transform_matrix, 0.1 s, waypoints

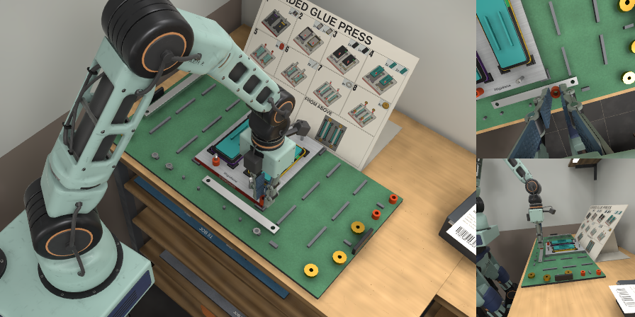R 392 -161 99, 0 -1 -100, -16 -99 1, 17. Base. Camera -250 -516 1137, 52 34 -78, 56 -83 1
matrix: 0.986 -0.164 -0.004 0.392 -0.164 -0.986 -0.009 -0.161 -0.002 0.009 -1.000 0.099; gripper: 0.017
base: 0.000 0.000 0.000

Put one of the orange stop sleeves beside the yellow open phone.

matrix: 0.986 -0.164 -0.004 0.431 -0.164 -0.986 0.001 -0.105 -0.004 -0.001 -1.000 0.097; gripper: 0.011
base: 0.000 0.000 -0.001
